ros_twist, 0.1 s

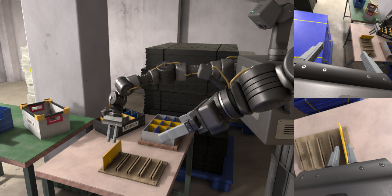R 723 -153 136, 13 37 -92, 94 -33 0, 21. L 464 388 456, 73 -39 -56, -48 -88 -1, 110. Camera 522 887 681, 2 -96 -30, -100 -2 0

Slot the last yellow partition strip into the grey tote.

right_twist: {linear: {x: -0.005, y: 0.000, z: -0.066}, angular: {x: 0.00, y: 0.00, z: 0.00}}
right_gripper: {position: 0.021}
left_twist: {linear: {x: 0.000, y: 0.000, z: 0.000}, angular: {x: 0.00, y: 0.00, z: 0.00}}
left_gripper: {position: 0.110}
